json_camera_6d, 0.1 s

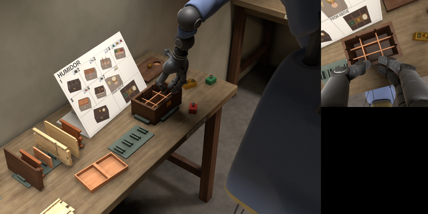R 33 -79 1780, -22 66 72, 85 -23 47, 18, tips 0 -21 176, 15 20 178, -15 19 178. Base. Camera 1175, 0 -79 -62
{"arm": {"position": [0.033, -0.079, 1.780], "rotation": [-0.480, -0.714, 0.510, 0.849, -0.232, 0.474], "gripper": 0.018, "thumb": [0.000, -0.021, 0.176], "index": [0.015, 0.020, 0.178], "middle": [-0.015, 0.019, 0.178]}, "base": [0.000, 0.000, 0.000]}

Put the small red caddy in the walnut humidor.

{"arm": {"position": [0.079, -0.082, 1.784], "rotation": [-0.199, -0.765, 0.612, 0.951, 0.000, 0.309], "gripper": 0.018, "thumb": [0.000, -0.021, 0.176], "index": [0.015, 0.020, 0.178], "middle": [-0.015, 0.019, 0.178]}, "base": [0.000, 0.000, 0.000]}
